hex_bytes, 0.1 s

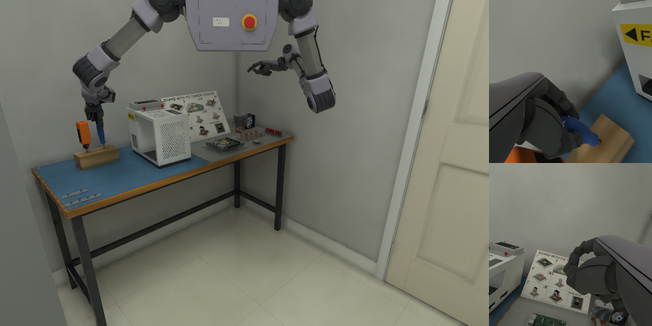R 63 187 1546, -61 79 8, -52 -47 71, 0, tips 33 78 95, 26 110 121, 5 40 64, -11 38 58, -27 36 55. L -713 416 1457, 0 100 2, 49 1 -87, 18, tips 14 -28 124, 22 -59 126, 5 -63 125, -12 -42 56, -28 -39 52. Base. Camera 1353, 0 38 92, 100 -1 0

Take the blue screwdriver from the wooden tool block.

800800800800800800FFF8008008008008008008008008008008008008008008007FB803797800800800F6B800800800800800800800800800800800800800800800800800800
